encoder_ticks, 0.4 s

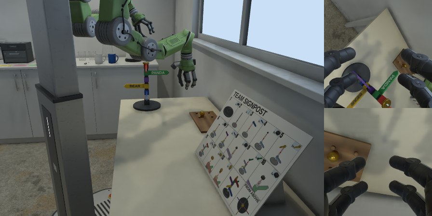R joints -13 -11 62 50 39 -111 -31, 539 -83 174, 15 8 -98, 17 98 11, 28, tips 18 -22 147, 18 22 146, -18 22 146, -18 -22 147. L joints 33 10 81 25 90 -137 144, 582 350 409, 37 -46 -81, 24 -79 56, 55, tips 18 36 146, 18 -36 146, -18 -36 147, -18 36 146. Torso joints 817. Base. Camera -398 -1081 538, 57 75 -34, 79 -61 0
1904,1925,2753,2612,2488,786,1697,28,18,-22,147,18,22,146,-18,22,146,-18,-22,147,2427,2159,2970,2327,3069,491,3681,55,18,36,146,18,-36,146,-18,-36,147,-18,36,146,817,0,0,2048

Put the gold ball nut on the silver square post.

2017,2050,2614,2511,2441,853,1558,29,18,-23,147,18,23,147,-18,22,147,-18,-23,147,2428,2158,2971,2327,3069,491,3682,56,18,35,146,18,-36,146,-18,-36,147,-18,35,147,817,0,0,2048
